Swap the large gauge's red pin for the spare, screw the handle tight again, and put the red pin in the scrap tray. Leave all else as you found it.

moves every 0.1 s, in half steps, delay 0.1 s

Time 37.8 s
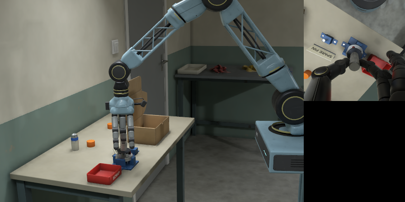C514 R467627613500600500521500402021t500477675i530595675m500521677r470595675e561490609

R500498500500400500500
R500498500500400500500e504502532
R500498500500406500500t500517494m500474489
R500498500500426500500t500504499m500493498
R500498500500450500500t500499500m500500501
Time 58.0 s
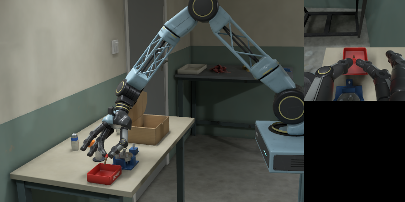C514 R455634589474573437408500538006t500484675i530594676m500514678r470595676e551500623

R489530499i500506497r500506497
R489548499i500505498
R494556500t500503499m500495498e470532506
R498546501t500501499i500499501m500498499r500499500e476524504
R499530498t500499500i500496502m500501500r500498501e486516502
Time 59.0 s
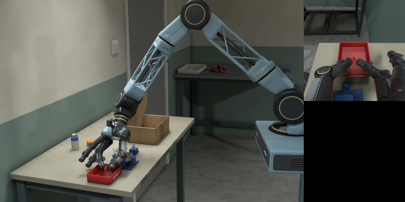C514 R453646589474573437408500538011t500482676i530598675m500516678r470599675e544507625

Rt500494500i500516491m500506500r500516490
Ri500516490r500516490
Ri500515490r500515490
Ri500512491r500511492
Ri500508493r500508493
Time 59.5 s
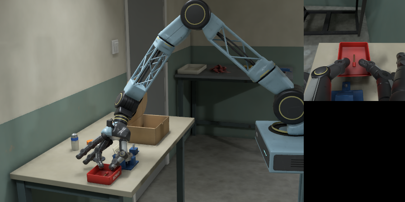C514 R453646589474573437408500538023t500476676i530618663m500522678r470618663e544507625

Ri500504496r500505496
R500486500i500503497
R500468500i500503497
R501442502503498501500i500503497
R504424505504494505500t500501500i500504496m500498500
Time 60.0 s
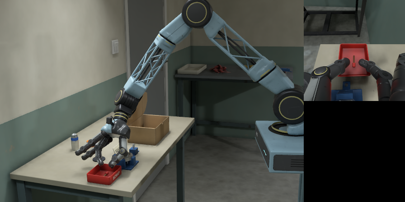C514 R453642589474573437408500538023t500476676i530620661m500522678r470625657e546505625

R508422518513480515500t500502500m500496499
R515436533521464525500t500501500m500499500
R519450546530446534500t500501500i500505496
R524456555534436539500
R525458557537430541500i500505496
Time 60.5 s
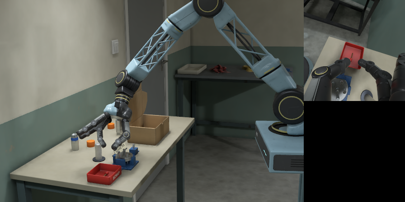C514 R456626596476578442403476508020t500477676i530620661m500520678r470624657e556495623

R525462557536428539500i500504496
R525472557537426536500i500502498
R525478557538426532500
R525486557537424528500
R523494556536422526500
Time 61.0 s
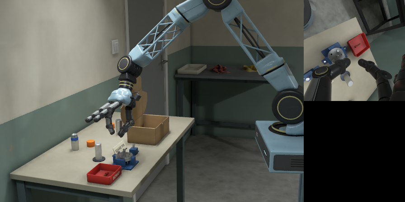C514 R462619611481587454433455441020t500477676i530625657m500521678r470624657e565490625

R523504558535420522500e507498502
R524510555535420518500
R524516553533418512500
R524520555531416511500
R524522555530416507500
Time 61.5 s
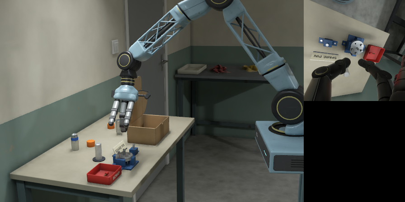C514 R468620626492596472499472404020t500477676i530625657m500521678r470624657e568489626

R524522553528416503500
R523522551525416500500
R521528552522420497500
R518544542518438496500
R513560525511458496500
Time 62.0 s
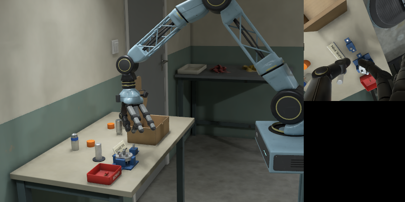C514 R474627641503600491566491425020t500477676i530625657m500521678r470624657e566491630

R506560511505478496500
R501544504e475516500
R500524500502498499500e485508494
R501510497
hold
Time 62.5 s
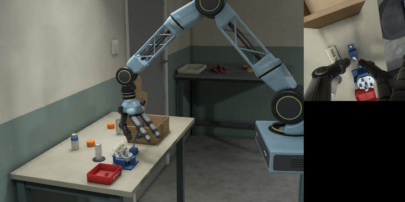C514 R475638643505600495576493435020t500477676i530625657m500521678r470624657e560496632

hold
hold
hold
R502512499
R501524497
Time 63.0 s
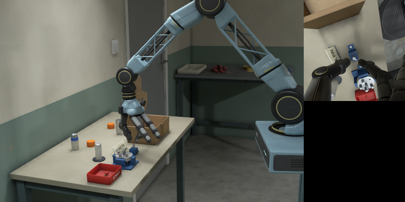C514 R475638643505600495576493435020t500477676i530625657m500521678r470624657e560496632

R501530497
R501528497t500501500m500498500
R502520499t500505500m500495500
R500514500
Rt500505500m500495500
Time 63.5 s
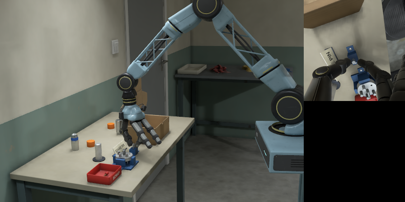C514 R476645643506600495576493435015t500480676i530625657m500518678r470624657e557498633

R500502500t500505500m500495500
Rt500505500m500495500
Rt500502499m500496498
Rt500506497i500495504m500489495r500498502
Rt500511495i500493506m500481491r500494505
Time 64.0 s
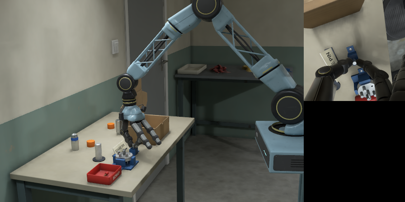C514 R475645643505600495576493435007t500483676i530625657m500514678r470624657e557499633

R500498500t500513494i500493506m500479490r500490508
R500488500t500513494i500492506
R500474500i500492506r500492506
R500454500t500513495i500492506r500492505
R499436498500502500500i500492505r500492505
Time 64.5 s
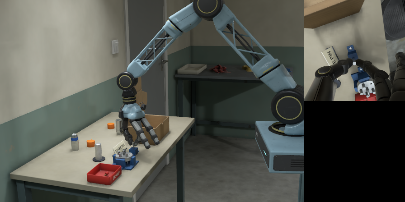C514 R476642643505600495576493435005t500485675i530613667m500513677r470613667e558498633

R498428488500508500500i500492505r500492505
R497434472500518500500i500493504r500492505
R493456441500534500500i500493504r500492504
R491480415500552500500
R489496396500562500500i500496502r500496502
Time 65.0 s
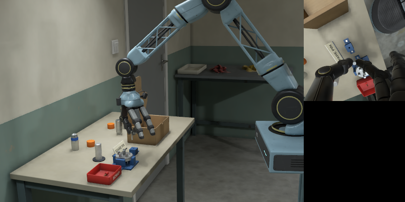C514 R475627635504600495563493423005t500485675i530601674m500513677r470600674e565491627

R487500397500562500500i500497501r500496502
R491508421499548498500
R494520449497530499500i500497501
R497528478498514501500
R499526492
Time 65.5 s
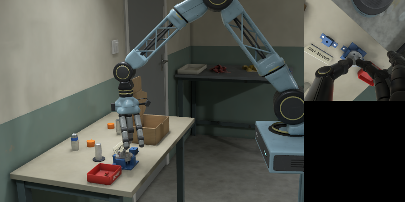C514 R473630615502600493527493404005t500485675i530596675m500513677r470595676e563489615

R501516497
hold
R501502502
hold
hold
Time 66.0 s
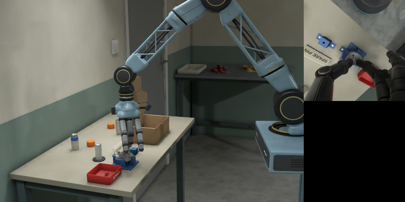C514 R473633615502600493526493404005t500485675i530596676m500513677r470595676e561490615

R502504499502500499500
R506508500e496500487
R504512499503500501500e496500489
R502510499
R500508500
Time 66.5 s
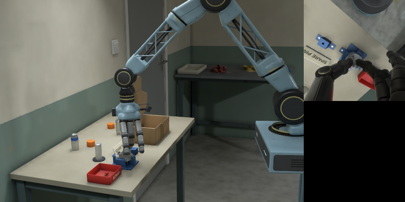C514 R473635615501600494526494404005t500485675i530596676m500513677r470595676e560490614

R498506501
R497506499
R497506499
R500504500
hold
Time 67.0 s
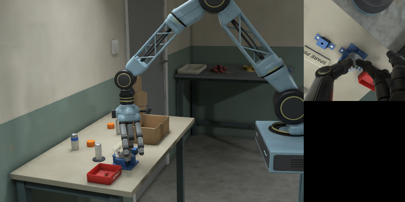C514 R473636614501600494526494404005t500485675i530596676m500513677r470595676e559491614

hold
hold
R500506500
R500514500
R500520500
R499518498
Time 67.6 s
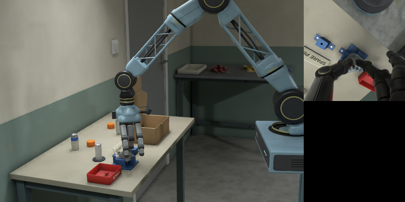C514 R473638615501600494526494404005t500485675i530596676m500513677r470595676e559492614

R500512500
R500508500t500510496i500499500m500484493
R500506500t500503499m500495498
Rt500499500i500501500m500501500
Ri500501500
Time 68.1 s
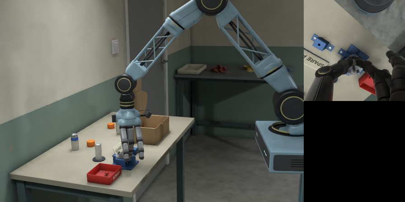C514 R473641615501600494526494404005t500484675i530595676m500513678r470595676e557493614

Rt500499500
Rt500499500m500500499
Rt500497500m500502500
Rt500496500m500503500
Rt500496500
Rm500501500
hold
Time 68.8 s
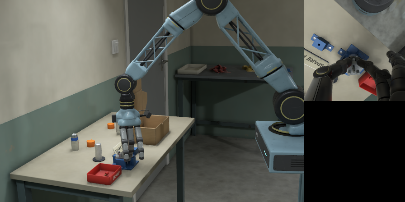C514 R473641614501600495526494404013t500480675i530596676m500517678r470595676e557493614

Rt500498500
hold
hold
hold
hold
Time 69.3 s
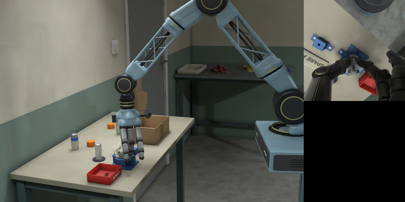C514 R473641614501600495526494404015t500479675i530596676m500517678r470595676e557493614

R500488500t500500501
R500474500
R498454501t500501500
R496442501500502500500t500499500i500512494m500503500r500512493
R482448508500512500500t500495500i500518489m500507500r500517491
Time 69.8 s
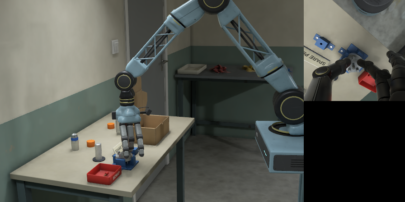C514 R473636615501600494526494404015t500479676i530596676m500517678r470595676e559491614

R464464518499522498500t500491500i500521486m500510500r500522486
R432484531501538497500t500489500i500516489m500511500r500516489
R408496541502552499500t500490500i500510493m500510500r500511491
R392502548500562500500i500505495r500507494
R390502551501564502500
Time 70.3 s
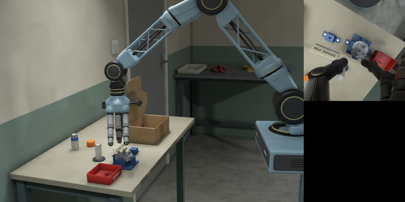C514 R460628620500600495501495400039t500468676i530622660m500530678r470621660e555494613

R405502544501556502500i500503497r500505496
R427504533501544502500e451546491
R456512521501526502500i500505496r500502498e466532492
R478520509501512502500i500505496e480520496
R495516504i500503497e492510501
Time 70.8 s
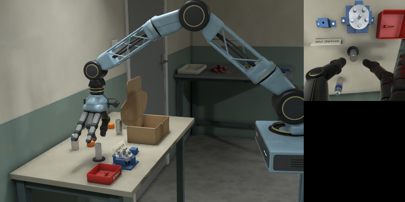C514 R439629629498600495459495409045t500465676i530622659m500533678r470625657e541507613

R499506503i500501499e498502501
R500502500
Ri500503498
hold
Ri500501499
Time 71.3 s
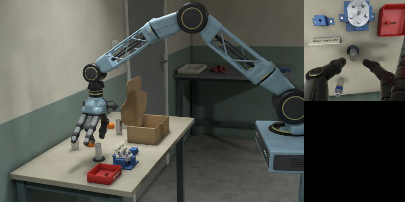C514 R438632629498600495458495409045t500465676i530624658m500533678r470624657e540509613

R500500500
R500512500
R502526499t500501500m500499500
R502540499t500505500m500495500
R502546499t500508500m500492500
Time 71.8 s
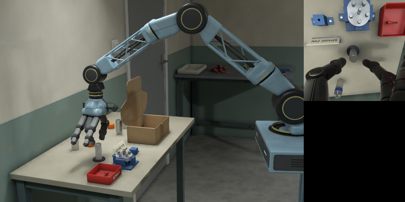C514 R438634629498600495458495409045t500465676i530625657m500533678r470624657e539510613

R500542500t500511500m500490500
R500534500t500511500m500489500
R500518500t500503500i500499501m500495499r500499501
R500508500t500509496i500496504m500485494r500495504
Rt500518492i500493506m500471486r500493506
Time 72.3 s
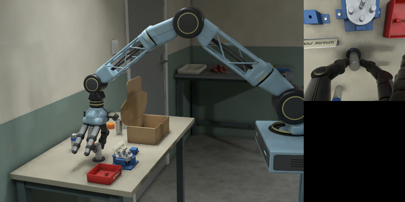C514 R438643629498600495458495409024t500475676i530625657m500523678r470624657e536513614

Rt500524489i500491507m500464482r500492506
Ri500491507r500492506
Rt500524490i500494504m500464482r500492506
R500496500i500498502r500492505
R500482500r500492505
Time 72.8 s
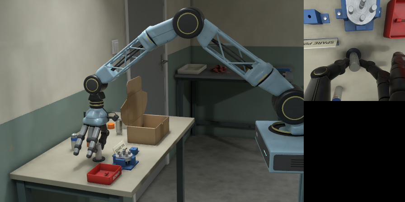C514 R438643629498600495458495409021t500477675i530609670m500521677r470613666e536513614

R500462500i500501499r500492505
R500434500i500499500r500492505
R502414499i500497502r500492504
R506408498502494499500i500495503
R511418494502482499500r500496502
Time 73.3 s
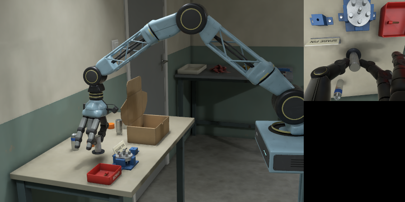C514 R438632629497600495458494409021t500477675i530607671m500521677r470600674e540508613

R521448487502460499500i500498501r500496502
R534474480502440499500i500498501r500497501
R544494475502426499500
R546496472502420499500
R548500472501418497500i500498501
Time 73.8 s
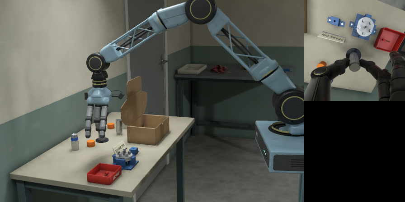C514 R445620626499600496496496400021t500477675i530602673m500521677r470594676e548500614

R546498472499416498500e528478510
R548500472499416498500
R546496472499418498500
R548498472499418498500i500498501
R546498474499418498500
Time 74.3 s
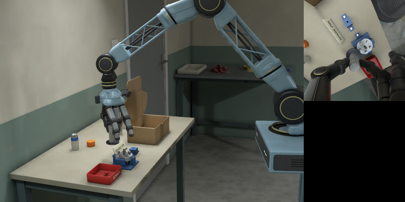C514 R457620619502600498564497423021t500477675i530601674m500521677r470594676e556494617

R544500475499424498500
R537500477497434499500
R525508486497456497500
R513516494499478498500
R505516496499492498500
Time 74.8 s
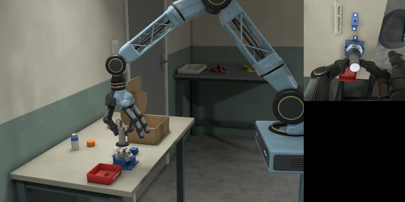C514 R467621613504600499596496474021t500477675i530599675m500521677r470594676e562491621

R501508497
hold
hold
hold
hold
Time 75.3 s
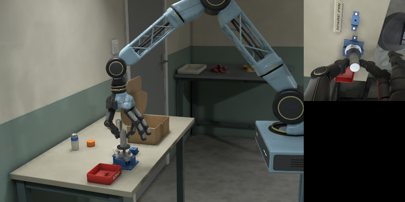C514 R467623613505600499597495477021t500477675i530599675m500521677r470594676e561492621

R501504502
R501508502
R503510501
R502506499
R502506499
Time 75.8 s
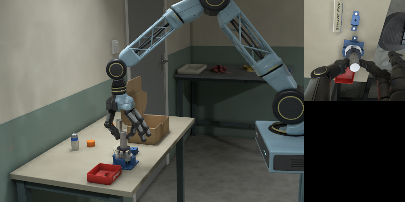C514 R468625613505600499597495477021t500477675i530599675m500521677r470594676e560492622

R499506498
R500506500
R500504500
hold
hold
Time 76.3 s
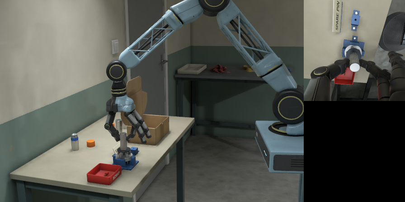C514 R468627613505600499597495477021t500477675i530599675m500521677r470594676e560493622

hold
R500504500
R500508500
hold
R500504500500506500500
R500504500500542500500
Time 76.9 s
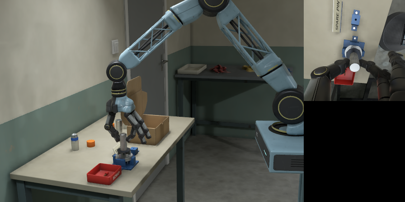C514 R467627613505600499597495477021t500477675i530599675m500521677r470594676e559493622

R501504502500580500500
R500504500500602500500
R500504500500606500500e499492460
R500504500500606500500
R500504500500604500500
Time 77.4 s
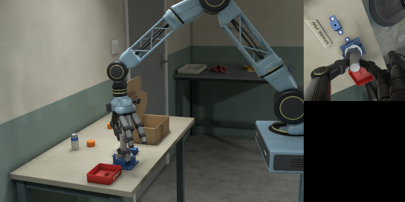C514 R467627613503600496557495418021t500477675i530599675m500521677r470594676e559491616

R501506502500604500500
R500506500500604500500
R502504499500602500500
R502506499500600500500
R500506500500600500500
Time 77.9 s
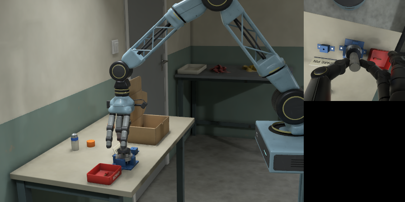C514 R468627613498600495472495404021t500477675i530599675m500521677r470594676e560489607

R500506500500600500500e497500453
R500506500500600500500
R500506500500598500500
R500506500500596500500
R500506500500596500500
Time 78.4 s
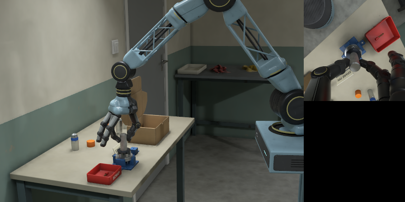C514 R468627613495600498409494459021t500477675i530599675m500521677r470594676e561489596

R499506498500596500500
R499506498500596500500
R500506500500596500500
R500506500500598500500e486516446
R500506500500600500500
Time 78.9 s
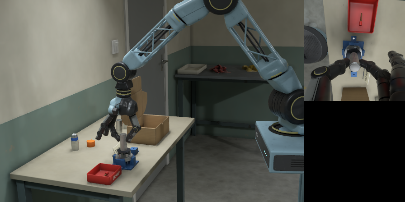C514 R468628613495600502409495540021t500477675i530599675m500521677r470594676e560490586

R500506500500600500500
R500506500500600500500
R498506501500598500500
R498506501500598500500
R498506501500602500500
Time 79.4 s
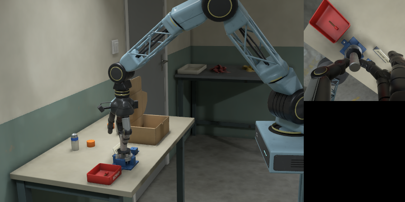C514 R468628613498600505472495596021t500477675i530599675m500521677r470594676e557494573

R500506500500604500500e477536444
R498506501500604500500
R498506501500604500500
R500506500500604500500
R500506500500604500500
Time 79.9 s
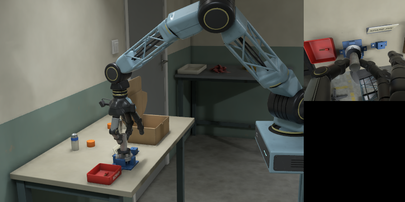C514 R468628613502600504558495582021t500477675i530599675m500521677r470594676e553502560

R500506500500602500500
R500506500500602500500e476542459
R501506502500604500500
R501506502498604501500
R501506502498600501500t500518493i500499500m500472488
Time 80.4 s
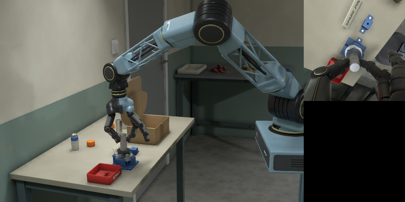C514 R467628613505600501600495505021t500477675i530599675m500521677r470594676e548511550

R500506500500582500500t500506498m500490497
R500506500500558500500t500499500i500501500m500500501e489528478
R500506500500530500500i500501500m500501500
R500506500500512500500
Rt500499500m500500499
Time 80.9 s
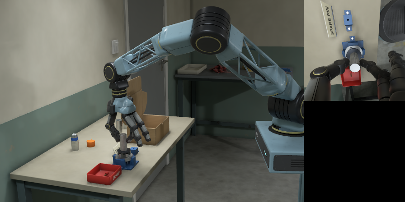C514 R467628613504600498589495454025t500475675i530599675m500524677r470594676e546517545

Rt500497500m500501500
R500502500500494500500
R502498499501464504500t500498500m500501500
R502494499503430508500
R502492499503408508500i500507496m500501500r500509496
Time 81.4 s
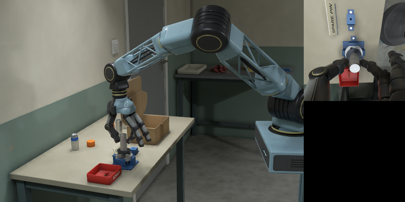C514 R467629613503600499595497469029t500472675i530599675m500525677r470594676e546516545

R501496502501402504500t500499500i500514492m500502500r500519490
R500500500501402502500t500498501i500518488m500502501r500520488e515464539
R500500500500404500500i500516488m500502501r500516489
R502498499500402500500i500509493r500512491
R500498500500400500500i500507494m500501500r500508493
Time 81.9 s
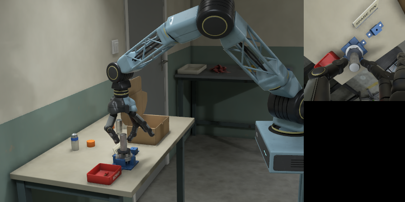C514 R468628613500600500586500551033t500471676i530619662m500527678r470617663e551506554

R501498502500400500500t500499500r500505496
R500500500500400500500i500503497e508476544
R500500500500398500500
R500500500500398500500
R501498502500398500500
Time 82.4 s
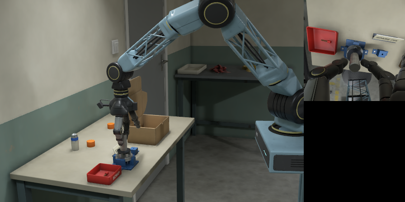C514 R467628613500600500513500599035t500470676i530624657m500528678r470625657e554499566

R500498500500398500500
R500500500499398498500
R500500500499400498500e506488538
R501500502500400500500
R502500499500398500500
